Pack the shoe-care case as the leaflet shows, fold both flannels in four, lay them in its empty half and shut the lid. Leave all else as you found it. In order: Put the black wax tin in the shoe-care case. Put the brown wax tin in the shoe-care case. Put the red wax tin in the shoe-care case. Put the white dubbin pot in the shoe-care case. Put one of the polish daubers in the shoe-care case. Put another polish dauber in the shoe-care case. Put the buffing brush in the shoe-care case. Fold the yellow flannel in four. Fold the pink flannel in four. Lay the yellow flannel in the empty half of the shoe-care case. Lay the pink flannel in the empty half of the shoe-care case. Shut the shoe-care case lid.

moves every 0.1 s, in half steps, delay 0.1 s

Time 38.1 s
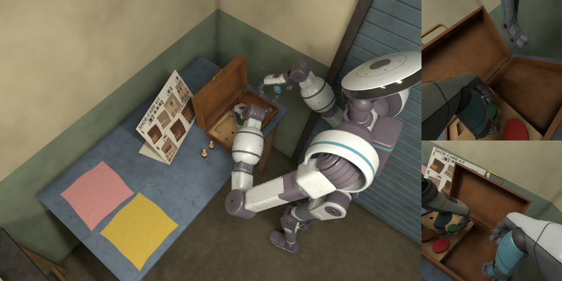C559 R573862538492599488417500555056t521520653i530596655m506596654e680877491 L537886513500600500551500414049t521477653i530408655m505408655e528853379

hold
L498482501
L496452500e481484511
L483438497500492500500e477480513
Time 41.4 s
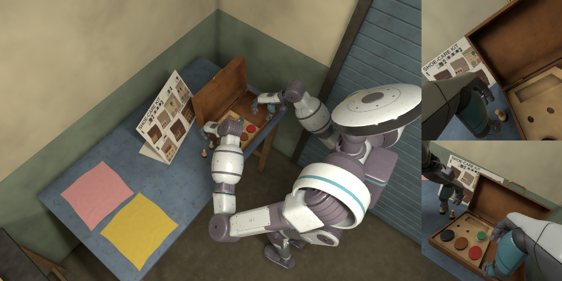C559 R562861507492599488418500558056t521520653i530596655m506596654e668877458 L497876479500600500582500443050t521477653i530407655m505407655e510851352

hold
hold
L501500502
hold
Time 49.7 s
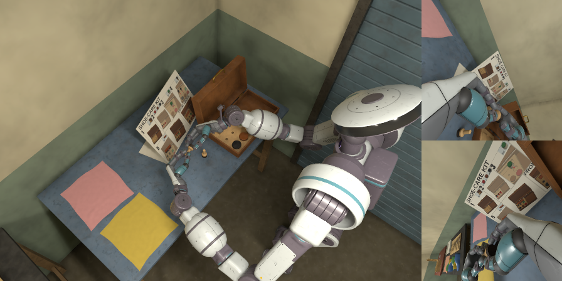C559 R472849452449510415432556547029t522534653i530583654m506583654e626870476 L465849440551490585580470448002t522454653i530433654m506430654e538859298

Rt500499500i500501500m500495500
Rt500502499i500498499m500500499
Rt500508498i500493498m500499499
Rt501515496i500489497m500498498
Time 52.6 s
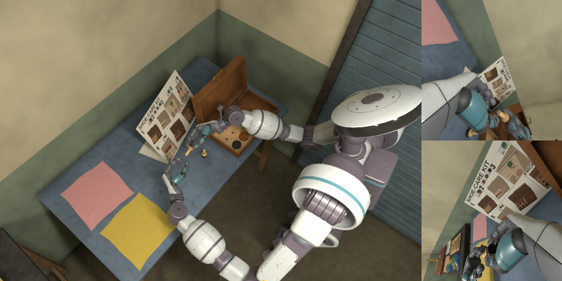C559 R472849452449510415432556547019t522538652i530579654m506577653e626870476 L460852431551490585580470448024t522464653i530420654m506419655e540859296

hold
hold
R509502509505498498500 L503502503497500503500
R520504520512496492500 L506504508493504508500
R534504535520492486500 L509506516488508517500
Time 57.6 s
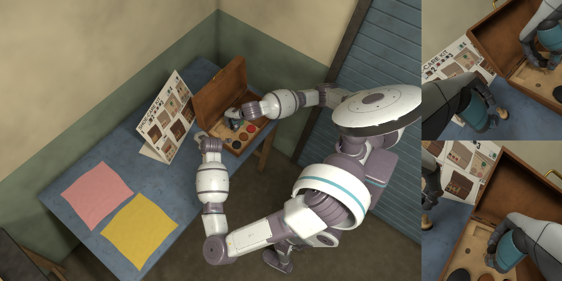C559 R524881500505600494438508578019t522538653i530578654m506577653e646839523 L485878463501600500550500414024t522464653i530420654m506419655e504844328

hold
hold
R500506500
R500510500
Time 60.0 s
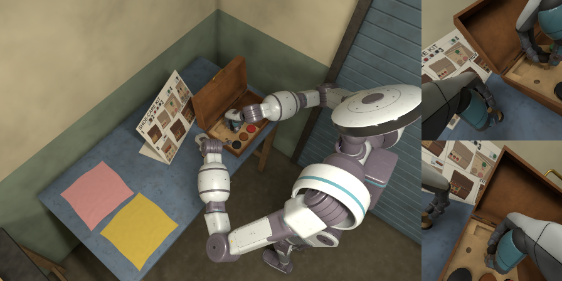C559 R524883500504600496438506578021t521536653i529579654m506577653e646840523 L486888467501600500550500414016t522460653i530423654m506424655e507848331

Rt500499500i500501500 Lt500496500i500504500m500505500
Rt500497500i500503500m500503500 Lt499496500i500504500m500505500
Rt500492500i500508500m500507500 Lt499496500i500504500m500505500
Ri500508500m500508501 Lt500496500i500504500m500505500
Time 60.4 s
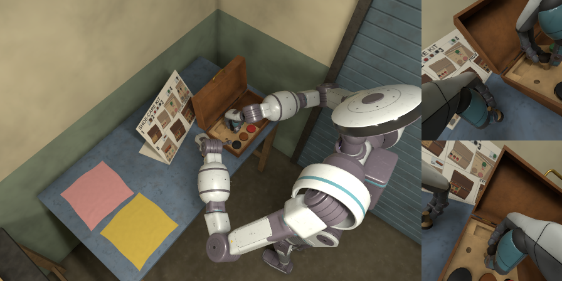C559 R525883500504600496438506578026t521534653i529581654m506580653e646840523 L486888467501600500550500414007t522456653i530427654m506430655e507848331

Rm500507501 Lt500501500i500504500m500501500
Lt500498499i500501500m500501499
Lt500493498i500502499m500502499
Lt501489497i500503498m500503498
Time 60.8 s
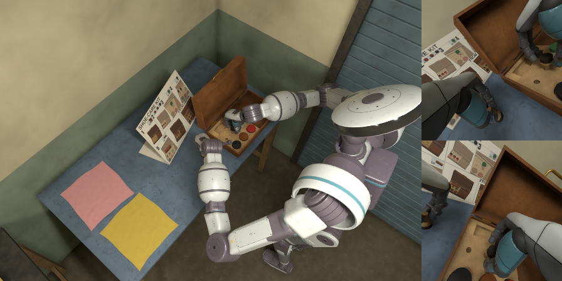C559 R524883500504600496438506578039t521528653i530588654m506587654e646840523 L486888467501600500550500414006t521457654i530430655m506431655e507848331

Lt501491497
R500496500 L500496500i500505499m501504499
R500476500496500502500 L498468496504500498500t500495499i500505499m501503500
R499456498495500504500 L497438493506498495500m500503499
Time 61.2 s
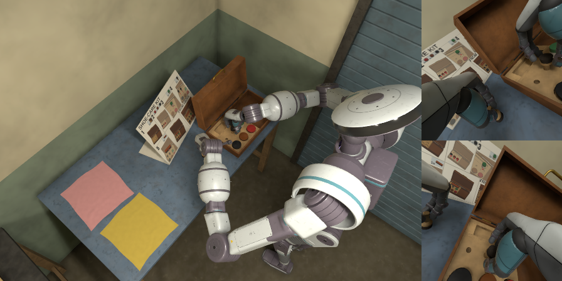C559 R524882499504600496438506578040t521528653i530588654m506588654e646840523 L486888467501600500550500414003t522454653i530429655m506432655e507848331

R493456490489502509500 L493428490512498488500t500494498
R486474480483502512500 L496444486518498481500t500493498e490484467
R480502474478502514500 L493464485522496477500t500492497
R475518474475504518500 L492478488525496473500t500491498i499505498m501503499
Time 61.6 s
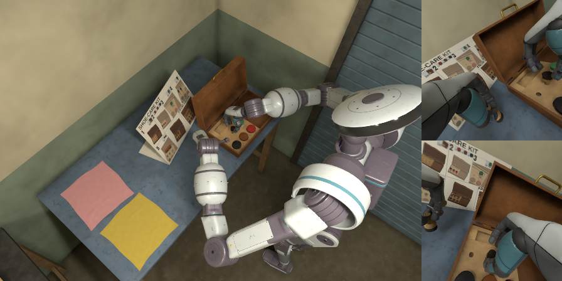C559 R523875497498599488438508578040t521528653i529588654m506588654e647839523 L485875466508599508551503414003t522454653i530430655m505432655e505844326

R473518470473504519500e519518483 L491486489527496472500
R472502473476502520500 L493486490527496472500
R475488478476502520500 L493484490527496472500i500506498
R482480484473504519500 L495488489529496472500
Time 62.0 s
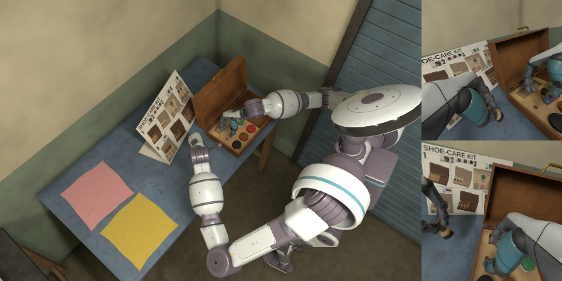C559 R516877490484594469438515577040t521528653i529588654m506588654e650843520 L485870464528591529556509417002t521453653i530429654m506432655e508845318

R484472490473504519500 L493486490529494472500
R487468491474504520500 L492486488527494472500
R485462491476504520500 L495484489527496472500
R485456491476502520500 L495484489527496472500
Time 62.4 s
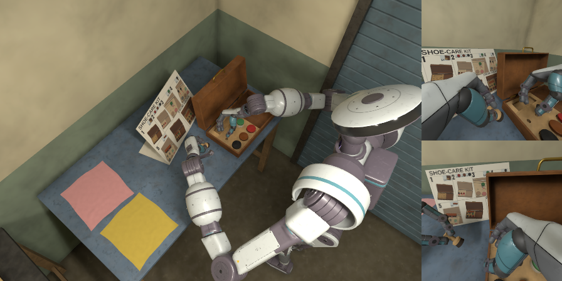C559 R512870487471583453438521576040t521528653i529588654m506588654e654845518 L484866463544576547561514422002t521453653i530430654m506432655e512846310

R485452491474502520500e517500499 L495484489527496472500
R485452491473504519500 L495484489527496472500
R485456491473504519500 L495484489529496472500
R484460490473502519500 L495482489529496472500
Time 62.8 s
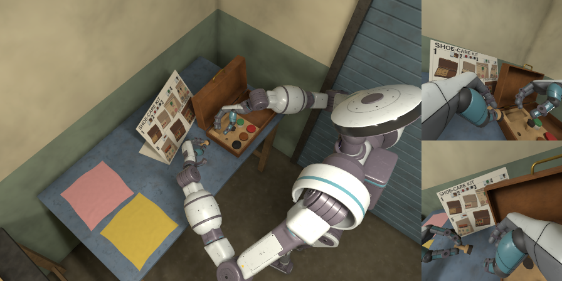C559 R508860484459569440436526573040t521528653i529588654m506588654e658846517 L483862461556556562566516426002t521453653i530430654m506432655e518849306

R487468491475502518500 L497486488527496472500
R487470491476504520500 L498484490527496472500
R484472490474504520500 L498484490527496472500
R481474487473504519500 L499486492527496472500
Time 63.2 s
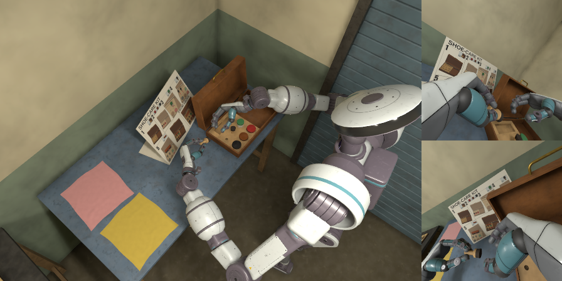C559 R505852482450551430434530569040t521528653i529588654m506588654e660848514 L483857459562530572571516432002t521453653i530430654m506432655e527856307

R477478484473504519500 L500486491527496472500
R478486481475504518500 L499486492527496472500
R478494479476502520500 L499484492527496472500
R478498481476502520500 L499484494524496476500
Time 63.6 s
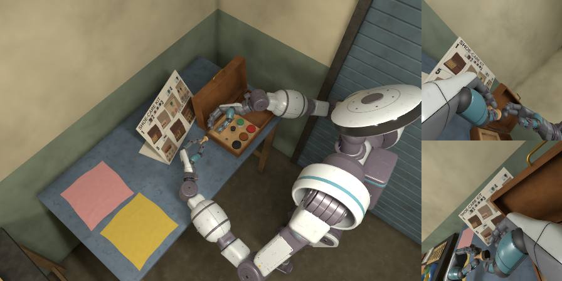C559 R500847478443530424431533565040t521528653i529588654m506588654e660854507 L482853457563504577576514437002t521453653i530430654m506432655e540865312

R483506486479504516500 L500490496518496481500
R489504490485504511500 L501494497512498488500
R493504494492502506500
hold
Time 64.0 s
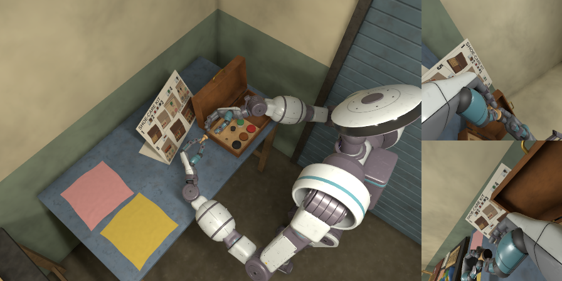C559 R496847475439514422429534561040t521528653i529588654m506588654e660859501 L482850456561487578579512440002t521453653i530430654m506432655e548870318

hold
hold
hold
hold
R489508485t500503500i500497500m500498500
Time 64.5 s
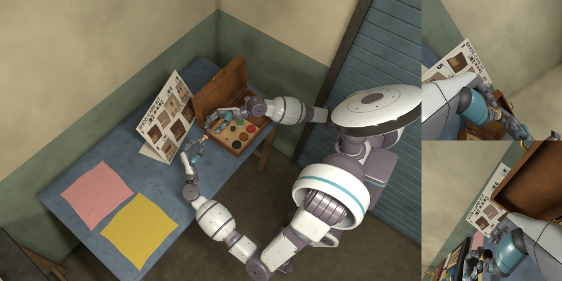C559 R496847475439513422429534561040t521528653i529588654m506588654e660859500 L482850456561487578579512440002t521453653i530430654m506432655e549871318

R479516472i500499500m500499500
R474514466t500506500i500497500m500499500
R475508470t500501500m500499500e475512483
R485502481t500501500e485506491
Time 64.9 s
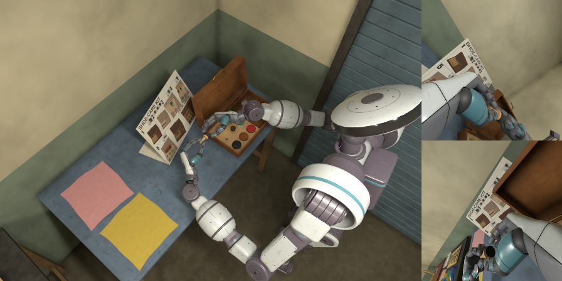C559 R492849470439513422429534561034t522532653i529586654m506587654e656862497 L482850456561487578579512440002t521453653i530430654m506432655e549871318

Rt500498500e494502496 Lt501492497m500504498
Rt500501500
Rt500499500
hold
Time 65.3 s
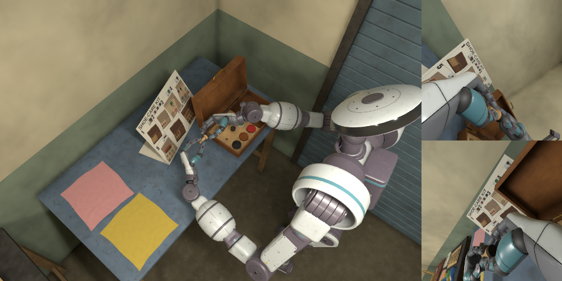C559 R491849468439513422429534561033t521532653i529585654m506586654e654863496 L482850456561487578579512440002t522453653i530430654m505432655e549871318

hold
Rt500502500i500497500m500497500
Rt500506500i500494500m500494500
Rt500509500i500496500m500491500
Rt500503500i500496500m500496500
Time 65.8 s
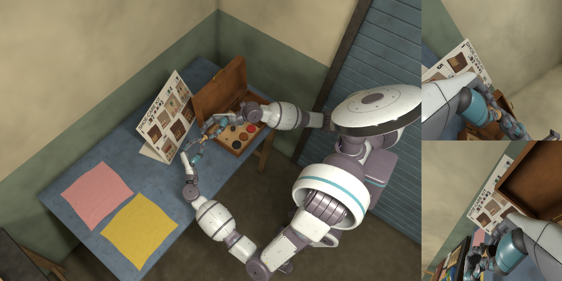C559 R491849468439513422429534561029t522533653i529582654m506583654e654863496 L482850456561487578579512440002t522453653i530430654m505432655e549871318

Rt500497500i500495500m500496500
Rt500501500i500497500m500501500
Rt501509498i500495498m500499499
Rt501511498i500497499
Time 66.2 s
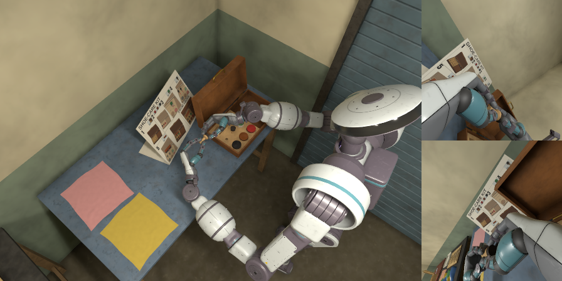C559 R491849468439513422429534561023t521534653i529578655m506578654e654863496 L482850456561487578579512440002t522453653i530430654m505432655e549871318

Rt501507499i500498499
Rt501507499i500495499m500498500
Rt501508498i500493498m500497499
Rt501510497i500492498m500496499
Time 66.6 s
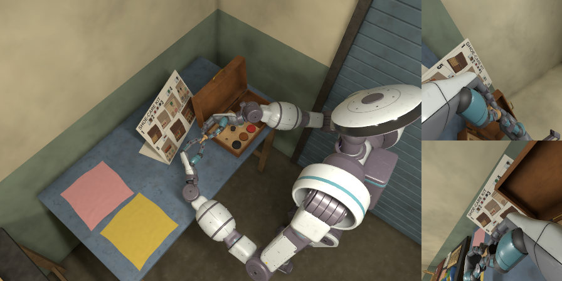C559 R491849468439513422429534561021t522538653i530580655m506578654e654863496 L482850456561487578579512440002t522453653i530430654m505432655e549871318

hold
Ri500492498 Lt500496499i499503499m500502499
Lt499500500i500501500m500500501
Lt500501500i500499500m500499500
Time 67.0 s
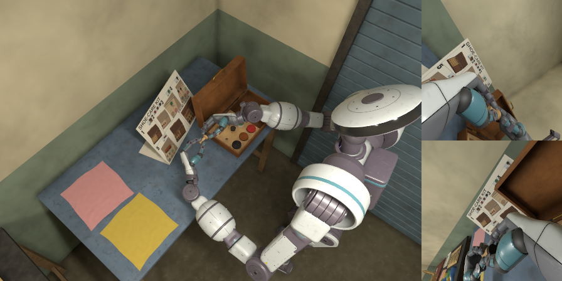C559 R491849468439513422429534561019t522538653i530579654m505577654e654863496 L482850456561487578579512440002t522454653i530430654m505432655e549871318

hold
Lt500501500i500499500m500498500
Li500499500m500498500
Lt500505500i500495500m500494500
Lt500510500i500490500m501488500
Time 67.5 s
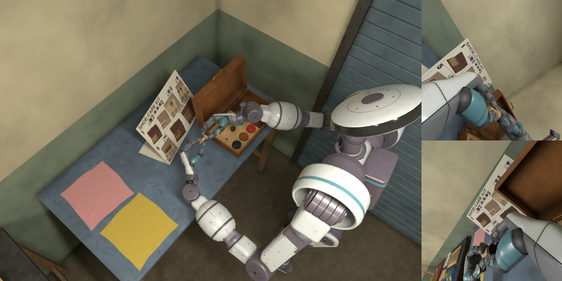C559 R491849468439513422429534561019t522538653i530578654m505577654e654863496 L482850456561487578579512440006t522456653i530428655m505430655e549871318

Lt500509500m501488500
Lt500505500i500496500m500494500
hold
hold
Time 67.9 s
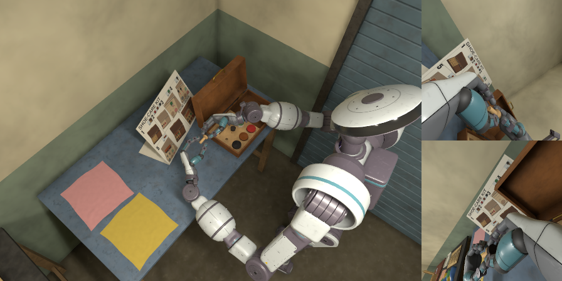C559 R491849468439513422429534561019t522538653i530579654m505577654e654863496 L482850456561487578579512440025t522465653i530419655m506418655e549871318

L491502491
L480506474
L470514463
L472522467
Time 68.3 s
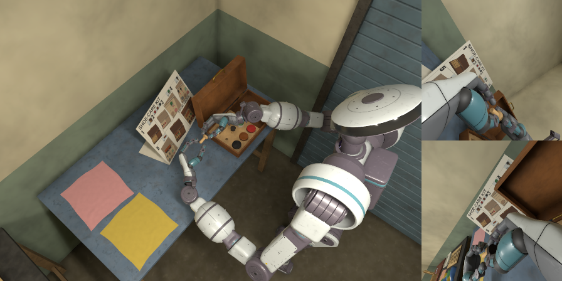C559 R491849468439513422429534561019t522538653i530579654m505577654e654863496 L479851453561487578579512440025t522465653i530420655m505419655e549870318

L481522478
L491512491
hold
hold
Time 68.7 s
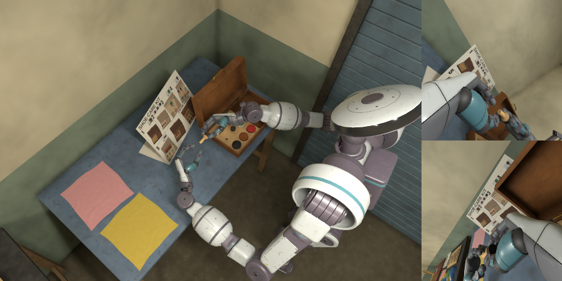C559 R491849468439513422429534561019t522538653i530579654m505577654e654863495 L476854449561487578579512440025t522465653i530420655m505419655e549870317

R503502503505498496500 L499502492495500502500t500503500i499496500m500497500
R508504507511494491500 L494504481490500507500t500507500i499493500m500493500e482482464
R513504514519492485500 L486506465482498513500t500510500i500490500m500490500
R516508517524490480500 L483510453473498519500t500510500i500490500m500490500
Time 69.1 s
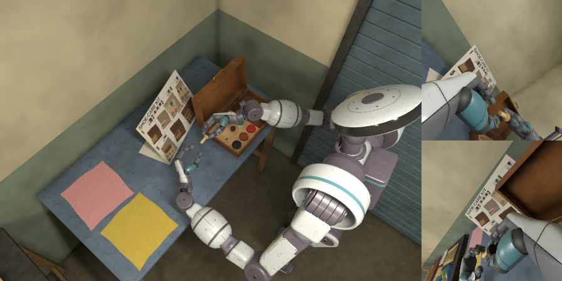C559 R492850469442520421429534561019t522538653i530579654m505577654e654861498 L475855447561493579579512440033t522469653i530415655m505415655e547869314

R517508519528488479500 L483512444470498520500
R517508519528486479500t501510498i499492498m501496499 L483510442468498521500
R518506520528486479500 L483512442466498522500
R517508519528488479500 L482512445466498522500
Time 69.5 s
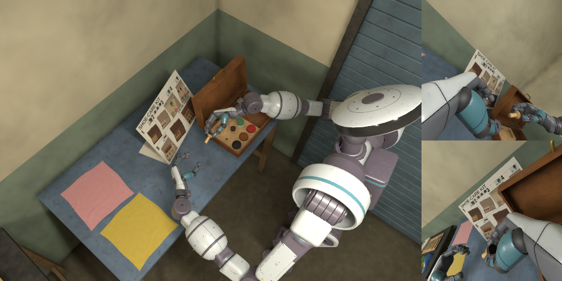C559 R496853473453543423429533562019t522538653i530578655m506577654e652853509 L471858435559519579579510439049t521477653i530407655m505407655e539859297

R517508519528488479500m500497499 L483512444468498521500
R516508517527488477500 L483510444468498521500
R515506518529488478500t501511497 L484512446468498521500e462418430
R516508517529488478500 L482512447469498523500
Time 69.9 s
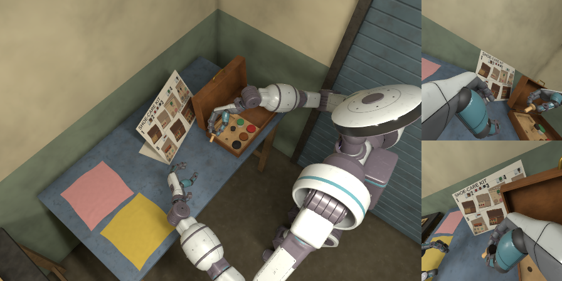C559 R500855477467563430429532562019t522538653i530578655m506577654e648845517 L468862423553546572578507438050t521477653i530407655m505407655e532844281

R516510517527488477500 L482512447467498524500
R516508517527486477500 L484512446466498522500
R514508516528486479500 L485512448468498521500
R513510514528488479500 L485514448468498521500
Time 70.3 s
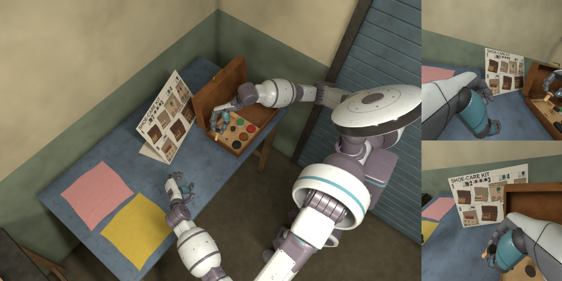C559 R505858481485580442428531562019t522538653i530578655m506577654e642838524 L464866411542569559578505438050t521477653i530407655m505407655e524827269

R511510510528488479500 L483514448468496521500
R509510511528488479500t501512497i500491497m501496499 L485512448466496522500
R509512509527488477500t501513496i500490497 L485516448466498522500
R508510507529488476500 L485514448468498521500
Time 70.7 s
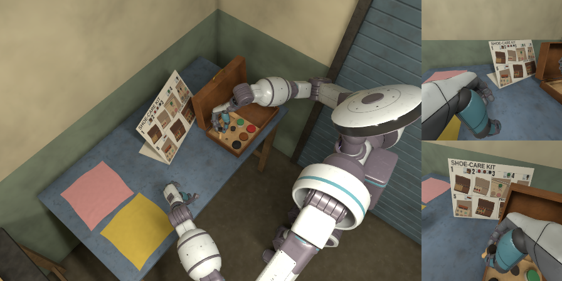C559 R508861485502591459428530562019t522538653i530578654m506577654e634833527 L460870399528587541579503439050t521477653i530407655m505407655e521814262

R506510504528488479500t501514496m500495498 L486516449468498521500
R506514504528488479500t501515496i499490497 L486518449466498522500
R515534513523490483500e476484506 L486518449466498522500
R520552520518492485500e501492506 L487516451468498521500
